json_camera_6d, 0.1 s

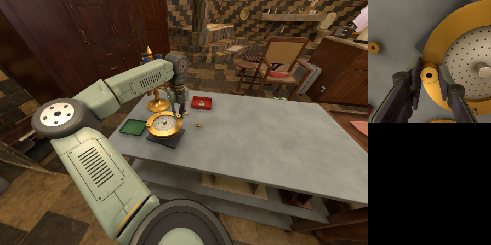R -29 -39 622, 0 72 69, -92 27 -29, 23. Base. Head -3 44. Camera 524, 0 -72 -69
{"arm": {"position": [-0.029, -0.039, 0.622], "rotation": [0.397, 0.635, -0.663, -0.918, 0.273, -0.288], "gripper": 0.023}, "base": [0.000, 0.000, 0.000], "head": [-0.055, 0.766]}

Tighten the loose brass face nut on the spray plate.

{"arm": {"position": [-0.029, -0.039, 0.622], "rotation": [-0.113, 0.688, -0.717, -0.994, -0.080, 0.080], "gripper": 0.000}, "base": [0.000, 0.000, 0.000], "head": [-0.056, 0.765]}
